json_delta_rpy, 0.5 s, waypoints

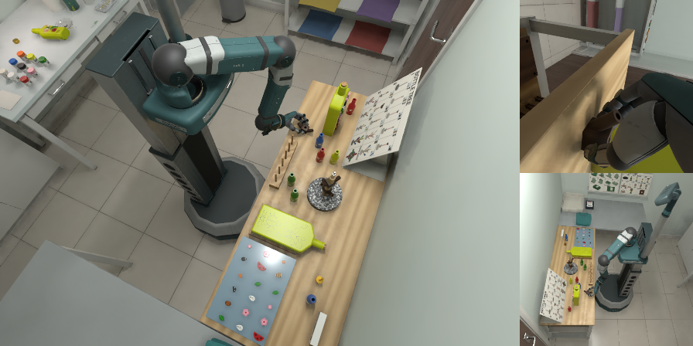R 383 309 20, 80 5 -60, -6 100 1, 31, tips 15 24 125, 21 70 126, 4 69 125. Base. Camera 550 -421 1163, -21 35 -91, 91 41 -6

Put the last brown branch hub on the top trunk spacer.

{"arm": {"position": {"x": 1.0, "y": 0.9, "z": 1.4}, "rotation": {"roll": -0.9, "pitch": 9.1, "yaw": -4.3}, "grip": 0.32, "thumb": {"thumb_x": -0.1, "thumb_y": -0.2, "thumb_z": 0.0}, "index": {"index_x": 0.0, "index_y": 0.3, "index_z": 0.0}, "middle": {"middle_x": 0.0, "middle_y": -0.4, "middle_z": 0.0}}, "base": {"forward": 0.2, "left": 0.0, "turn_left": 0.0}}
